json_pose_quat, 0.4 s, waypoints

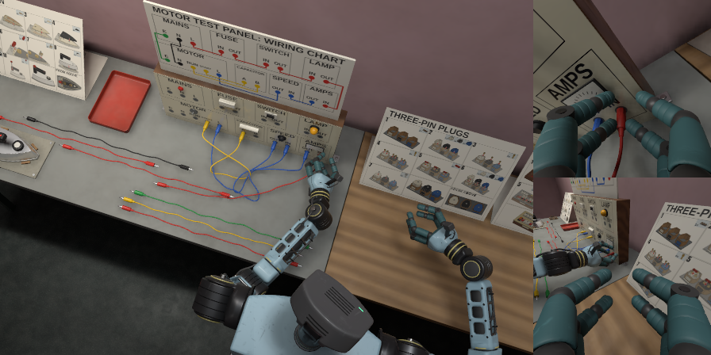R 502 -208 208, 55 78 -30, 82 -57 0, 22, tips 18 -19 131, 19 19 131, -19 19 131, -19 -20 131. L 651 98 64, 95 20 -25, 1 -81 -59, 23, tips 19 23 131, 19 -16 129, -19 -13 129, -19 11 129. Base. Camera -126 70 1682, 38 10 -92, 32 -95 2
{"right": {"position": [0.502, -0.208, 0.208], "rotation": [0.276, -0.714, -0.372, -0.525], "gripper": 0.022, "thumb": [0.018, -0.019, 0.131], "index": [0.019, 0.019, 0.131], "middle": [-0.019, 0.019, 0.131], "ring": [-0.019, -0.020, 0.131]}, "left": {"position": [0.651, 0.098, 0.064], "rotation": [0.256, -0.771, 0.177, -0.556], "gripper": 0.023, "thumb": [0.019, 0.023, 0.131], "index": [0.019, -0.016, 0.129], "middle": [-0.019, -0.013, 0.129], "ring": [-0.019, 0.011, 0.129]}, "base": [0.000, 0.000, 0.000]}

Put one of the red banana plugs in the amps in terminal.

{"right": {"position": [0.501, -0.207, 0.208], "rotation": [0.277, -0.712, -0.370, -0.529], "gripper": 0.023, "middle": [-0.019, 0.020, 0.131]}, "left": {"position": [0.650, 0.099, 0.065], "rotation": [0.255, -0.770, 0.176, -0.558], "gripper": 0.043, "thumb": [0.019, 0.026, 0.131], "index": [0.019, -0.034, 0.131], "middle": [-0.019, -0.014, 0.126], "ring": [-0.019, 0.016, 0.126]}}
